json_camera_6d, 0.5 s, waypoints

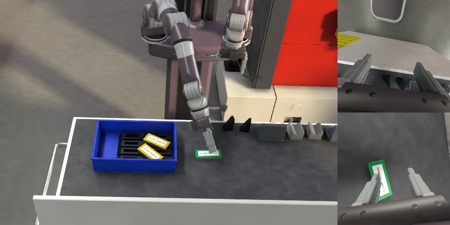R 160 128 1669, 31 93 19, 2 20 -98, 60. L 253 -179 1855, -4 74 67, 100 3 3, 94. Camera 2198, 4 -74 -67
{"right": {"position": [0.160, 0.128, 1.669], "rotation": [0.951, -0.307, -0.045, 0.017, 0.195, -0.981], "gripper": 0.060}, "left": {"position": [0.253, -0.179, 1.855], "rotation": [-0.005, -0.669, 0.743, 0.999, 0.027, 0.031], "gripper": 0.094}}

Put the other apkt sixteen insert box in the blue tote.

{"right": {"position": [0.157, 0.118, 1.673], "rotation": [0.782, -0.284, -0.554, -0.325, 0.573, -0.752], "gripper": 0.060}, "left": {"position": [0.253, -0.179, 1.856], "rotation": [-0.005, -0.669, 0.743, 0.999, 0.026, 0.031], "gripper": 0.094}}
